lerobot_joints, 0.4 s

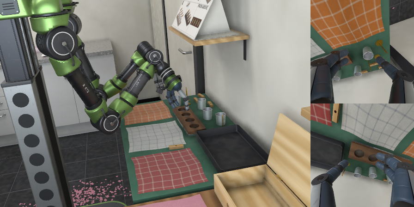R joints -28 15 115 -50 -109 -110, 539 -88 140, 24 1 -97, -42 90 -10, 65, tips 0 -42 146, 12 41 146, -12 41 146. L joints -6 8 126 -40 -102 -123, 520 245 139, 23 0 -97, 39 92 9, 65, tips 0 42 145, 12 -41 146, -12 -41 146. Torso joints 568. Base. Camera 260 -1405 695, 12 92 -37, 98 -16 -10
{"right_j1.pos": -27.6, "right_j2.pos": 15.1, "right_j3.pos": 115.1, "right_j4.pos": -49.8, "right_j5.pos": -109.2, "right_j6.pos": -109.5, "right_grip.pos": 52, "right_thumb_x.pos": 0.0, "right_thumb_y.pos": -42.1, "right_thumb_z.pos": 145.5, "right_index_x.pos": 11.5, "right_index_y.pos": 40.5, "right_index_z.pos": 146.3, "right_middle_x.pos": -11.5, "right_middle_y.pos": 40.5, "right_middle_z.pos": 146.3, "left_j1.pos": -6.3, "left_j2.pos": 7.6, "left_j3.pos": 125.8, "left_j4.pos": -40.1, "left_j5.pos": -102.1, "left_j6.pos": -123.0, "left_grip.pos": 52, "left_thumb_x.pos": 0.0, "left_thumb_y.pos": 41.6, "left_thumb_z.pos": 145.0, "left_index_x.pos": 11.5, "left_index_y.pos": -40.5, "left_index_z.pos": 146.4, "left_middle_x.pos": -11.5, "left_middle_y.pos": -40.5, "left_middle_z.pos": 146.4, "t1.pos": 568.4, "forward.pos": 0.0, "left.pos": 0.0, "turn_left.pos": 0.0}

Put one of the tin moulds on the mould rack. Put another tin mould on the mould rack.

{"right_j1.pos": -27.7, "right_j2.pos": 27.5, "right_j3.pos": 94.1, "right_j4.pos": -43.9, "right_j5.pos": -103.0, "right_j6.pos": -113.0, "right_grip.pos": 52, "right_thumb_x.pos": 0.0, "right_thumb_y.pos": -41.7, "right_thumb_z.pos": 145.2, "right_index_x.pos": 11.5, "right_index_y.pos": 40.2, "right_index_z.pos": 146.7, "right_middle_x.pos": -11.5, "right_middle_y.pos": 40.2, "right_middle_z.pos": 146.7, "left_j1.pos": -3.8, "left_j2.pos": 16.0, "left_j3.pos": 110.8, "left_j4.pos": -36.1, "left_j5.pos": -99.8, "left_j6.pos": -129.7, "left_grip.pos": 52, "left_thumb_x.pos": 0.0, "left_thumb_y.pos": 41.9, "left_thumb_z.pos": 145.0, "left_index_x.pos": 11.5, "left_index_y.pos": -40.6, "left_index_z.pos": 146.3, "left_middle_x.pos": -11.5, "left_middle_y.pos": -40.6, "left_middle_z.pos": 146.3, "t1.pos": 568.4, "forward.pos": -0.1, "left.pos": -0.1, "turn_left.pos": 0.0}
